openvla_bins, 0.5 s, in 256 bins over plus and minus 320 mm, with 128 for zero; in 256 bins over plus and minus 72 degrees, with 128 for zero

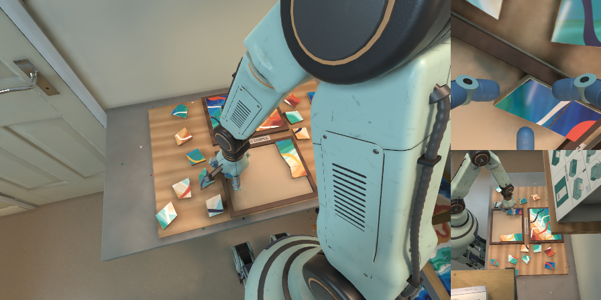R 21 76 695, 0 46 89, -23 -86 45, 54, tips 0 -35 136, 30 17 136, -31 17 136. Base. Camera 685, 0 -49 -87

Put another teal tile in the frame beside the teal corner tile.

112 117 123 127 146 163 111 128 126 130 130 129 130 127 129 130 128 128 128
